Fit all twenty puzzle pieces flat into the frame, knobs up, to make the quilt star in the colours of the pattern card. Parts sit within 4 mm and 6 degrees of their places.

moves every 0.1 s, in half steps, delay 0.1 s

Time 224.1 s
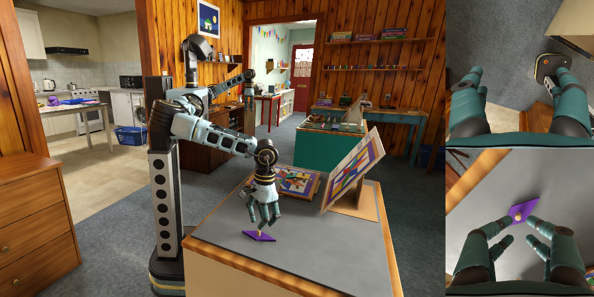C518 R530611412500600500455500589021t519482631i519518631m481518631r481481631e458534428 L544562663500600500494500400112t519566631i519434631m481434631r481566631e478540682

hold
hold
R498500499
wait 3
R506506500
R513514499
R511522499
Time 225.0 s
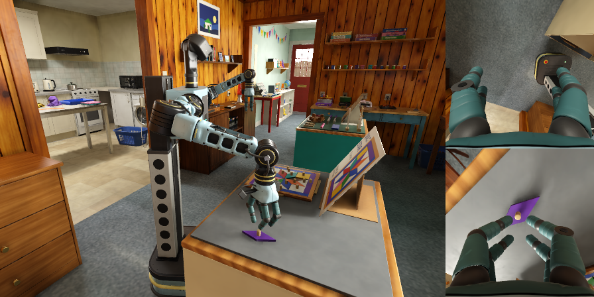C518 R531612412500600500455500589021t519482631i519518631m481518631r481481631e459535428 L544562663500600500494500400112t519566631i519434631m481434631r481566631e478540682

R504528499t500504500i500496500m500495500r500505500
R500532500
R498530501t500504500m500495500
R498520501t500504500i500496500m500496500r500505500
Rt500504500i500496500m500497500
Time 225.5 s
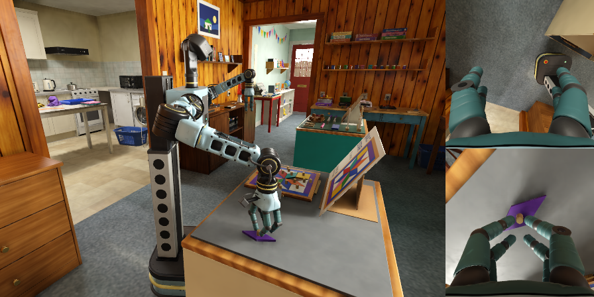C518 R532619412500600500455500589012t519486631i519514631m481513631r481486631e461538427 L544562663500600500494500400112t519566631i519434631m481434631r481566631e478540682

Rt500501500m500496499r500503499
Rt500504498i500493497m500492497r500507497
R498500499t500507497i500488495m500488495r500511495
hold
Rt500507497m500492496r500508496
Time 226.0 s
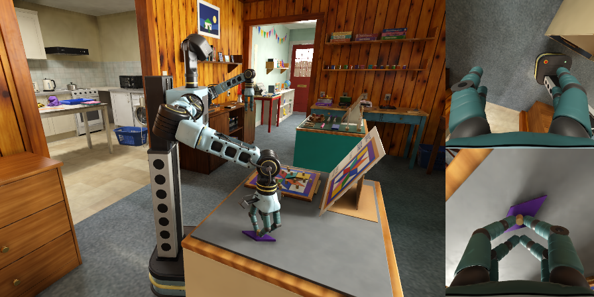C518 R532619412500600500455500589007t519488630i519512630m481506629r481493629e462538427 L544562663500600500494500400112t519566631i519434631m481434631r481566631e478540682

R499496502r500507497
R499476502i500489496m500493497
R504454509
R517442534500496500500
R533442566500494500500
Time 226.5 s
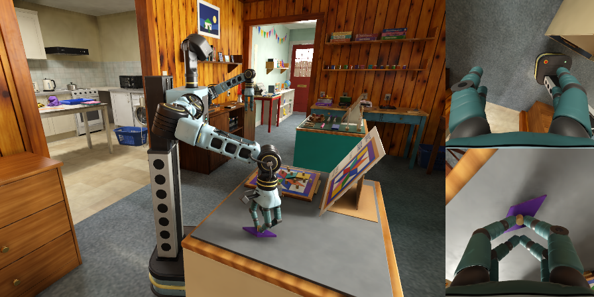C518 R533613414500600500455500589007t519489630i519512630m481506629r481493629e461536428 L544562663500600500494500400112t519566631i519434631m481434631r481566631e478540682

R549458591500492500500
R556476603500490500500
R560490609500490500500
R560496611502490501500
R560498611502490501500e573546515
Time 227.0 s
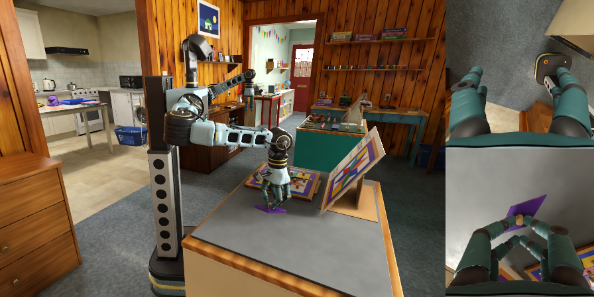C518 R546607436500600500449500586007t519489630i519512631m481505629r481493629e471544428 L544562663500600500494500400112t519566631i519434631m481434631r481566631e478540682

R560498611500490500500
R560498611501490498500
R560500611501490498500
R558500610501490498500
R558498610500490500500
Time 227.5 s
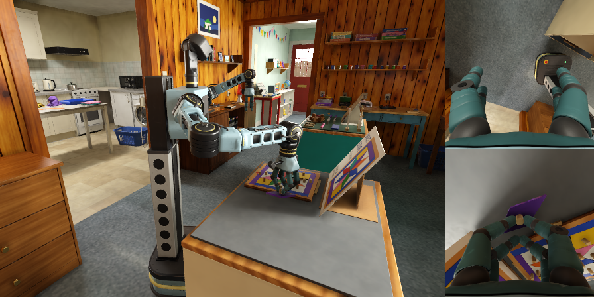C518 R561607462500600500442500581007t519489630i519512631m481505629r481493629e489554435 L544562663500600500494500400112t519566631i519434631m481434631r481566631e478540682

R558498610500490500500
R560498611501490498500
R559500613501490498500
R557498612501490498500i500488495e580506577
R558498610501490498500
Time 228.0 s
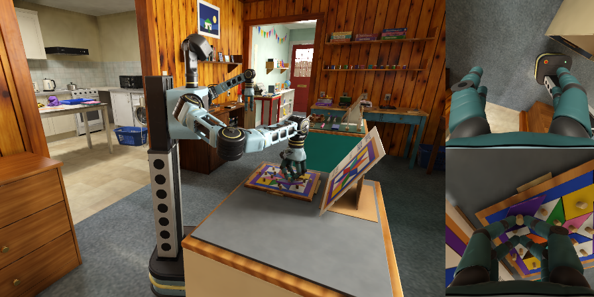C518 R576607487499600500435500576007t519489630i519512631m481505629r481493629e509560450 L544562663500600500494500400112t519566631i519434631m481434631r481566631e478540682

R557500606501490498500
R553502598501490498500
R546504586501492498500
R534512564501494498500
R522518540501496496500
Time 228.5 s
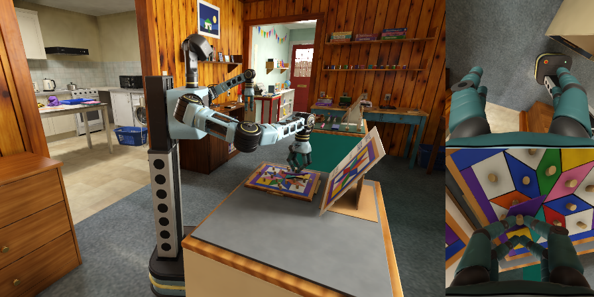C518 R588608509499600500430499572007t519489630i519512631m481505629r481493629e523559469 L544562663500600500494500400112t519566631i519434631m481434631r481566631e478540682

R510516517
hold
hold
hold
hold
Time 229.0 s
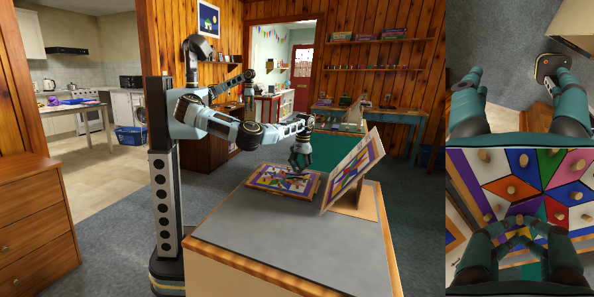C518 R589610511500600500430500571007t519489630i519512631m481505629r481493629e524559471 L544562663500600500494500400112t519566631i519434631m481434631r481566631e478540682

hold
hold
hold
R497498495
hold
hold
hold
R498500499
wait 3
R499514498503502503500
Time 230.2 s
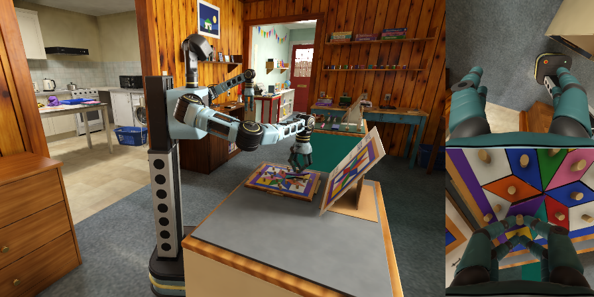C518 R589610511500600500430500571007t519489630i519512631m481505629r481493629e524560471 L544562663500600500494500400112t519566631i519434631m481434631r481566631e478540682

R499526498507504506500
R499528498
R498522499
R498516499
R498514499
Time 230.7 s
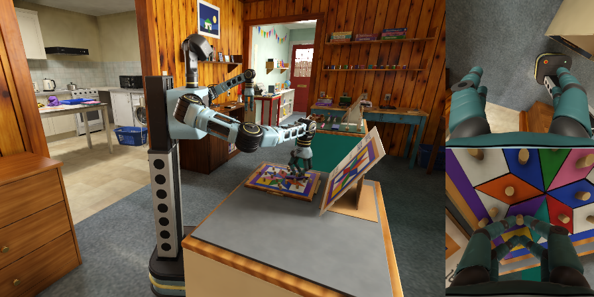C518 R589615511497600503431496572007t519489630i519512631m481505629r481493629e523561472 L544562663500600500494500400112t519566631i519434631m481434631r481566631e478540682

R499512498
R499508498
R499506498
Rt500504499i500490496m500495498r500505498
Rt500501499i500497498m500498499r500502499
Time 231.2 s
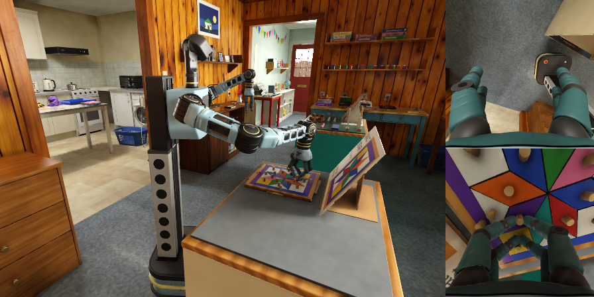C518 R590617511498600503431496572007t519489630i519512631m481506629r481493629e523562473 L544562663500600500494500400112t519566631i519434631m481434631r481566631e478540682

Rt500499500i500501500m500501500r500499500
Rt500497500i500503500m500503500r500497500
Rt500496500i500505500m500505500r500495500
Rm500504500r500496500
Rm500507501r500495501
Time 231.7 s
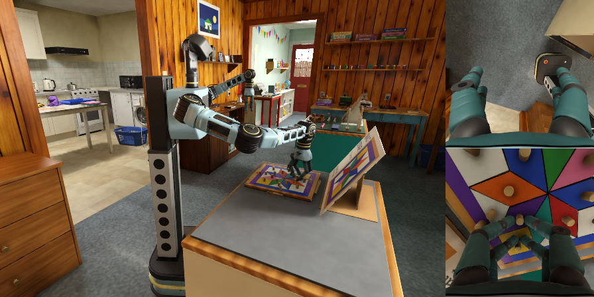C518 R590617511498600503431496572016t519484630i519516630m481510629r481489629e523562473 L544562663500600500494500400112t519566631i519434631m481434631r481566631e478540682

Rt500498500m500507501r500494501
Rt500498501r500495502
Ri500501500m500504501r500496501
Ri500501501m500503501r500497501
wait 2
R497472497
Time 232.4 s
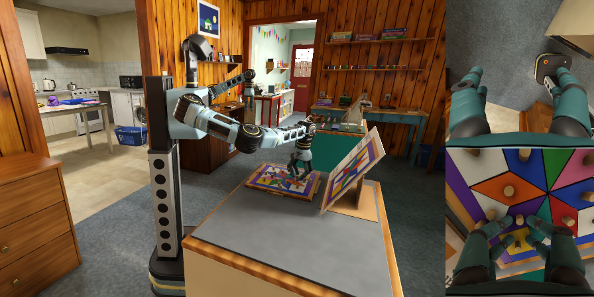C518 R590617511498600503431496572021t519482631i519518631m481518631r481482631e523562473 L544562663500600500494500400112t519566631i519434631m481434631r481566631e478540682

R495440496t500494500i500506500m500506500r500494500
R485408485t500484500i500516500m500516500r500484500
R472394473
R452402451
R434420433e464476421
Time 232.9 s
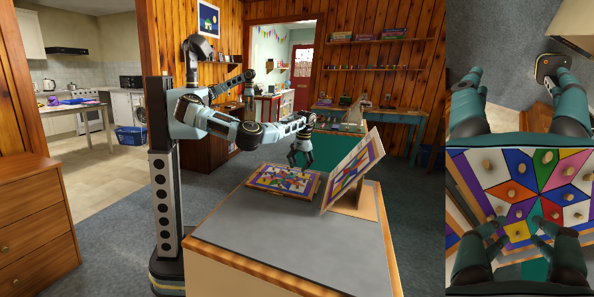C518 R587601508499600503431497572047t519468631i519531632m481531631r481469631e522557465 L544562663500600500494500400112t519566631i519434631m481434631r481566631e478540682

R418446416
R410466408
R407480403
R405486404
R405486404
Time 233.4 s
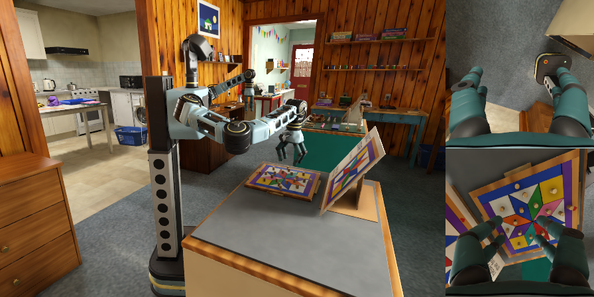C518 R568591489499600503431497572052t519466631i519534631m481534631r481466631e505555444 L544562663500600500494500400112t519566631i519434631m481434631r481566631e478540682

R405484404
R408482407
R413482412
R425484422
R439488439
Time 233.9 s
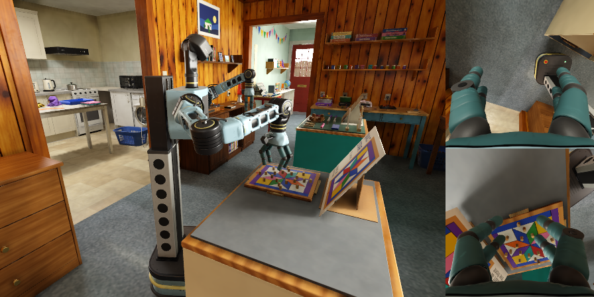C518 R547587469499600503431497572052t519466631i519534631m481534631r481466631e480547430 L544562663500600500494500400112t519566631i519434631m481434631r481566631e478540682

R461492462
hold
hold
hold
hold
